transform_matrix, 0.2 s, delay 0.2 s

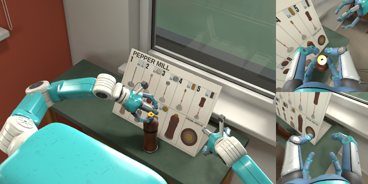R 488 -182 162, 63 43 -64, 3 -84 -54, 66, tips 0 -40 123, 40 0 123, 0 39 123, -39 0 123. L 454 49 203, 45 -67 -59, -36 -74 56, 29, tips 0 19 120, 18 0 120, 0 -24 122, -24 0 123. Camera -353 -406 1121, 63 41 -66, 54 -84 0
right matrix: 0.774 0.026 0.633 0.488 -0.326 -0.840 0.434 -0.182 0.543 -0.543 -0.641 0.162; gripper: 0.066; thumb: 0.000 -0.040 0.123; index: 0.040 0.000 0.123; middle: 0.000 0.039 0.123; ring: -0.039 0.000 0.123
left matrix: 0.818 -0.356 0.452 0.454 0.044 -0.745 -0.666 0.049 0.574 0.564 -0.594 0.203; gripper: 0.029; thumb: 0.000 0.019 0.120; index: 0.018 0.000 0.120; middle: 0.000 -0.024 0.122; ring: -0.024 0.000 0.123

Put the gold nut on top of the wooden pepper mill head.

right matrix: 0.774 0.026 0.633 0.488 -0.326 -0.840 0.434 -0.182 0.543 -0.542 -0.641 0.162; ring: -0.040 0.000 0.123
left matrix: 0.817 -0.356 0.452 0.454 0.043 -0.745 -0.665 0.049 0.574 0.564 -0.594 0.193; gripper: 0.014; thumb: 0.000 0.018 0.121; middle: 0.000 -0.016 0.119; ring: -0.016 0.000 0.120
